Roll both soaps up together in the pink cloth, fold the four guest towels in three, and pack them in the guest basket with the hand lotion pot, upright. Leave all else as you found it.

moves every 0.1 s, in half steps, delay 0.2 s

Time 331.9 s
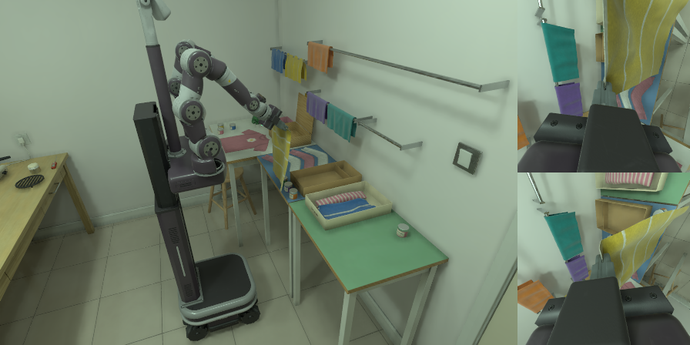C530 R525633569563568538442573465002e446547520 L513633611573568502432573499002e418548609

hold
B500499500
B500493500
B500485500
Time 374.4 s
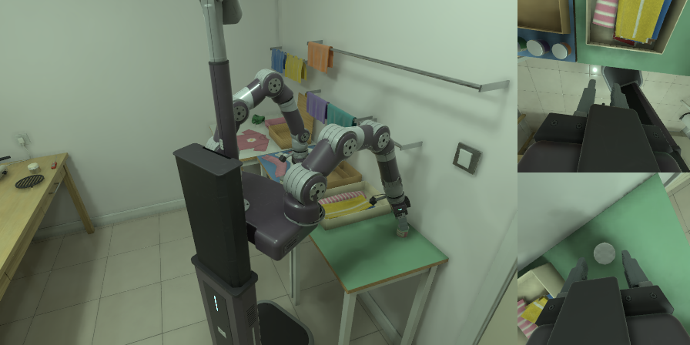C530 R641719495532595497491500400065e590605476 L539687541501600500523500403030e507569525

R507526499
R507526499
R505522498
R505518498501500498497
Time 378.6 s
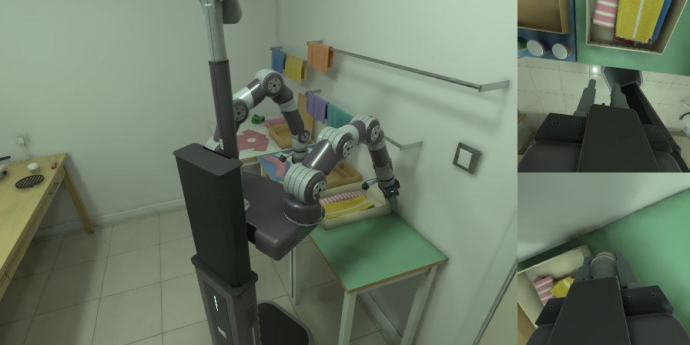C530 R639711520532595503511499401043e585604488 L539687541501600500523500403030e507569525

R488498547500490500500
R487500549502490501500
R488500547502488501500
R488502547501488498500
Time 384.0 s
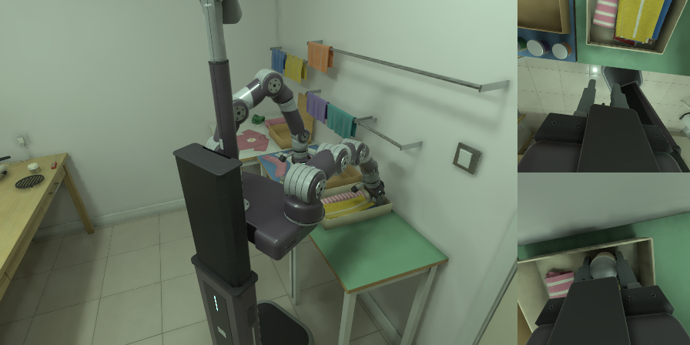C530 R634729545531595510529500404057e581630498 L539687541501600500523500403030e507569525

hold
R498488499
R498478499
R498468499
R498462499
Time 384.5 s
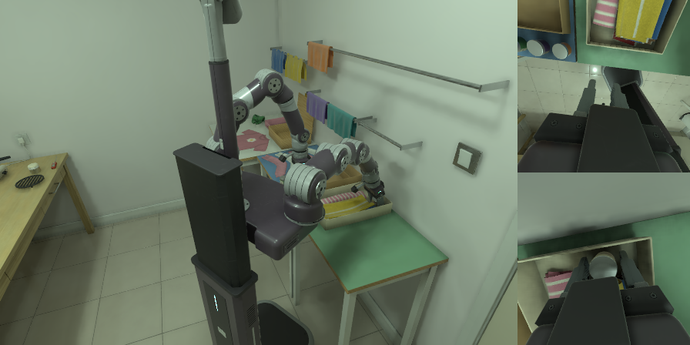C530 R634728545531595510529500404057e581629498 L539687541501600500523500403030e507569525

R496458500
R494458499
R491460496
R487460494
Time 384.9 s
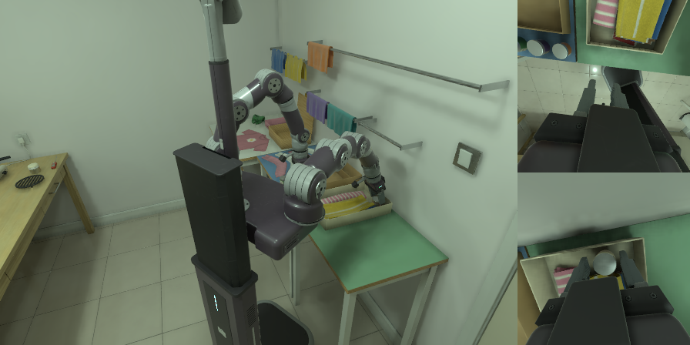C530 R634720545531595510529501404057e580620498 L539687541501600500523500403030e507569525

R481464494
R475466491
R470470489
R469472491
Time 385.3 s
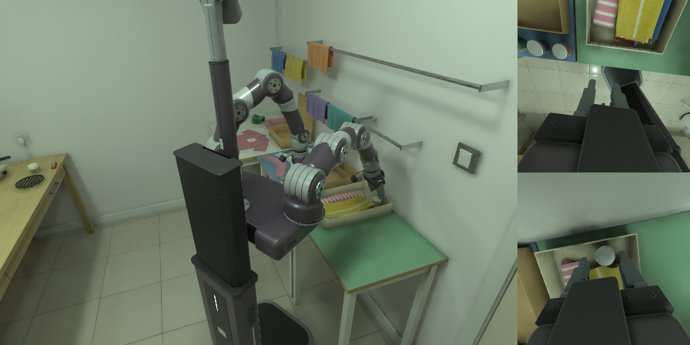C530 R631713545531594510529501404057e579612498 L539687541501600500523500403030e507569525

R465478489498500504500
R465480489498500505500
R467482490498500505500
R470486489498500505500
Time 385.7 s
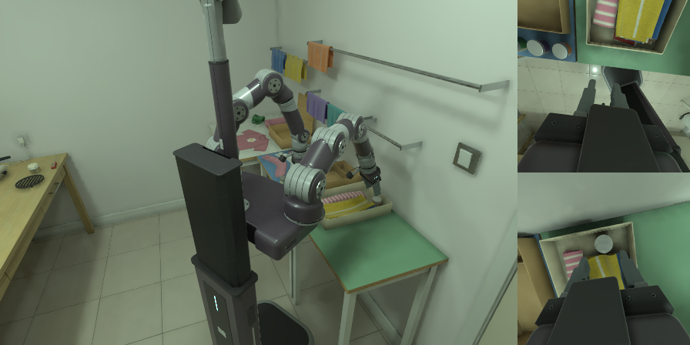C530 R625707543530595510529501404057e576604498 L539687541501600500523500403030e507569525

R475490491
R482494492498500504500
R491496496
hold
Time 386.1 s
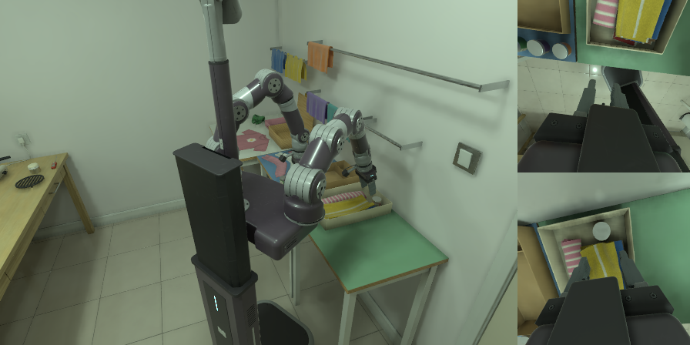C530 R619704541527596509529500404057e574599497 L539687541501600500523500403030e507569525

hold
hold
R489492491499500502503 L496498498500500500504
R478484480498500504508 L495496498500500500513
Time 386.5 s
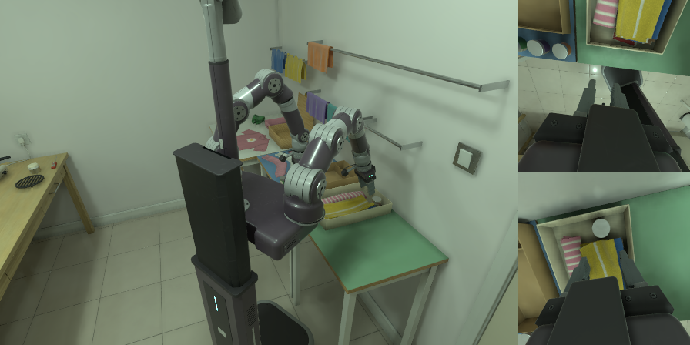C530 R618704541526596508529500404057e573598497 L539687542501600500523500403030e507569525

R466474468497500507500 L491494496
R459470460496500509505 L489492495500500500508
R457468455498500510500 L487492494
R456468452497500512505 L488494497500500500509
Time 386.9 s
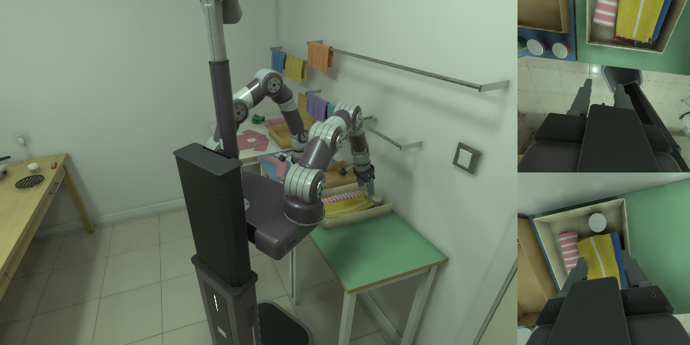C530 R613701536523597507529500404070e571591494 L538686541501600500523500403051e506568525

R456472452495500511500 L490494498
R458472451495500511503 L491494496500500500506
R459474449495500511500 L489492495
R460474447496500509503 L489492495500500500506
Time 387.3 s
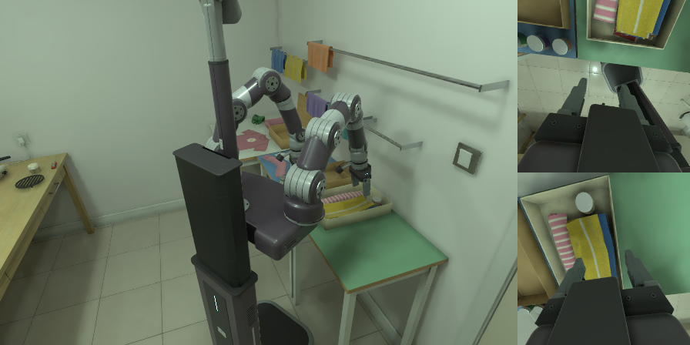C530 R605695527517598506530500404075e569583490 L536685541501600500523500403060e505567525

R460476447497500507500 L488494497
R460476447497500507503 L488494497500500500505
R461478446496500509500 L491494496
R463478445496500509503 L491492496500500500506
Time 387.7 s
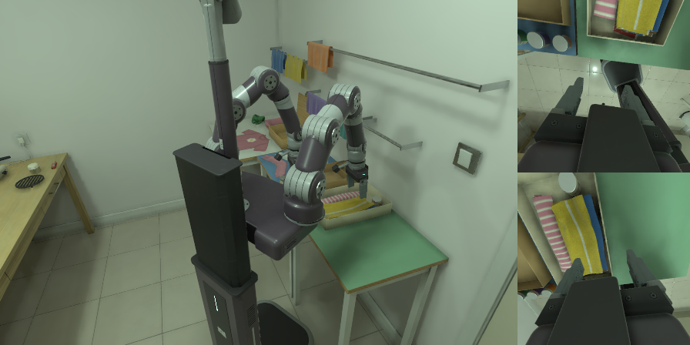C530 R596689516510599503530500405084e565572483 L534684540501600500523499403077e503565524

R464480443496500509500 L491492496
R465480441497500507500 L489494495500500500505
R467482446497500507500 L491494496
R473486453498500505503 L493494497
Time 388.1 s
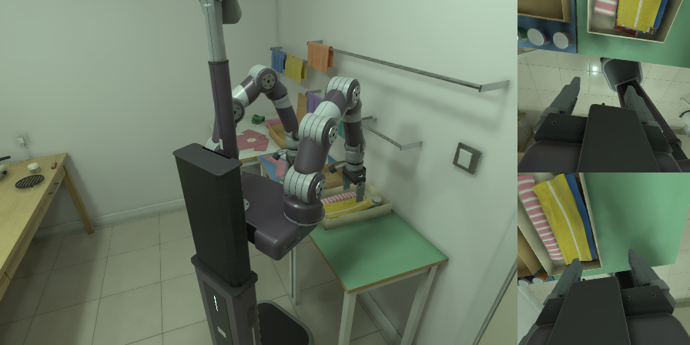C530 R589685506505600502530500405087e563567477 L533683539501600500523499403083e502564524

R479490464498500505500 L494496499
R485492474 L494498499
R491496485 L496498498
hold
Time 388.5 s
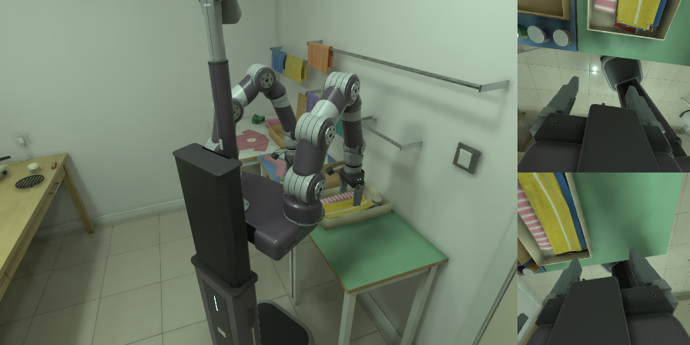C530 R583682496501600501530500405090e561563472 L531682539501600500523499403088e501564523

hold
hold
hold
hold
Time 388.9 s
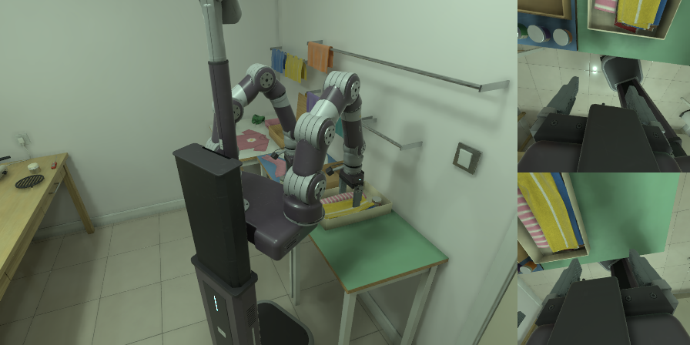C530 R582682494500600500530500405090e560562471 L531682539501600500523499403088e501563523

hold
hold
hold
hold
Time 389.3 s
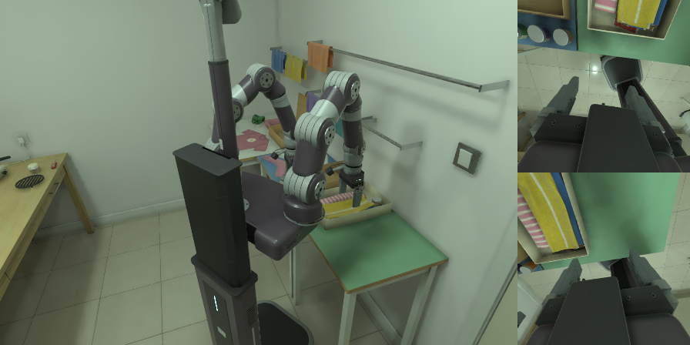C530 R582682494500600500530500405090e560562471 L531682539501600500523499403088e501563523

hold
hold
hold
hold
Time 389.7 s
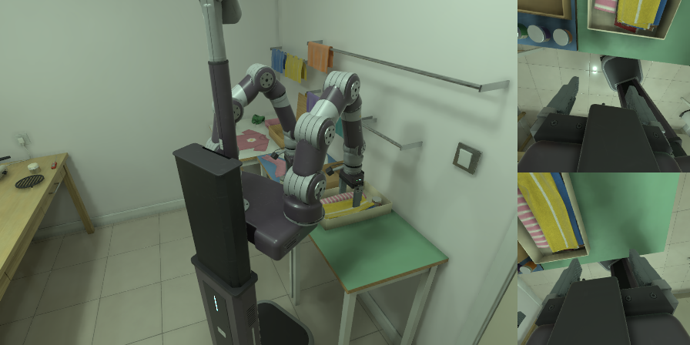C530 R582682494500600500530500405090e560562471 L531682539501600500523499403088e501563523

done
